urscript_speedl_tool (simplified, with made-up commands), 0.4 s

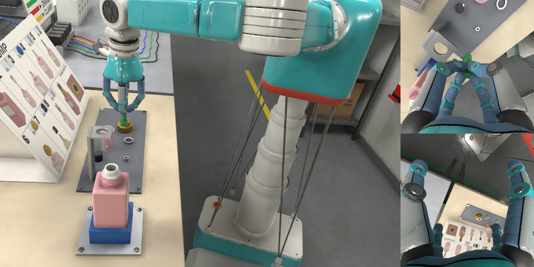R 123 232 1108, 0 100 0, -24 0 -97, 126, tips 0 -73 123, 72 0 123, 0 72 123, -72 0 123. L -119 395 660, 0 100 1, -8 -1 100, 7, tips 0 10 123, 10 0 123, 0 -10 123, -11 0 123. Base. Camera 591, 8 56 83, 99 -14 0

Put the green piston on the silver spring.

right: speedl(in_tool([0.000, 0.000, 0.000, 0.00, 0.00, 0.00]), a=5)
right: rq_move(0)
right: set_thumb([0.000, 0.000, 0.000])
right: set_index([0.000, 0.000, 0.000])
right: set_middle([0.000, 0.000, 0.000])
right: set_ring([0.000, 0.000, 0.000])
left: speedl(in_tool([0.004, -0.245, -0.113, 0.01, 0.01, 0.00]), a=5)
left: rq_move(255)
left: set_thumb([0.000, 0.000, 0.000])
left: set_index([0.000, 0.000, 0.000])
left: set_middle([0.000, 0.000, 0.000])
left: set_ring([0.000, 0.000, 0.000])
set_base([0.000, 0.000, 0.000])
